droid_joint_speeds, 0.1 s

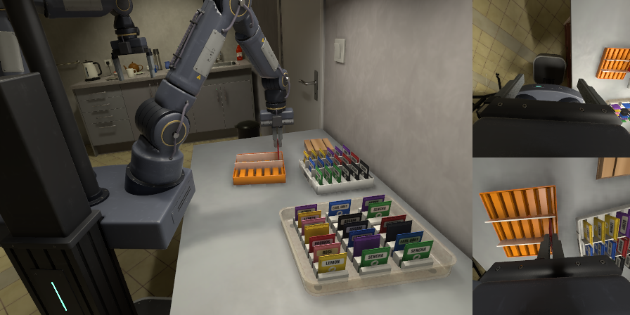R joints 42 22 0 104 -21 43 -30, 345 -486 110, 0 0 -100, 5 -100 0, 5. L joints -42 23 1 83 -15 88 46, 378 -1 381, 0 0 -100, 0 -100 0, 110. Torso joints 565. Base. Camera -605 -508 500, 89 17 -41, 13 -99 -11

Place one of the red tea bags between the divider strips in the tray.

[0.02, 0.25, -0.05, -0.01, -0.05, -0.24, 0.03, 0.95, 0.00, 0.00, 0.00, 0.00, 0.00, 0.00, 0.00, 0.00, 0.000, 0.000, 0.000, 0.00]
